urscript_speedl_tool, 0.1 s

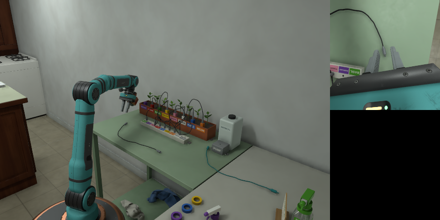R -286 708 1749, -22 87 -45, -90 0 43, 28. Base. Camera 816, 0 37 93, 100 -1 0

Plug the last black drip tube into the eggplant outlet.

speedl(in_tool([-0.004, 0.000, 0.009, 0.59, 0.00, -1.03]), a=5)
rq_move(189)
set_base([0.000, 0.000, 0.00])
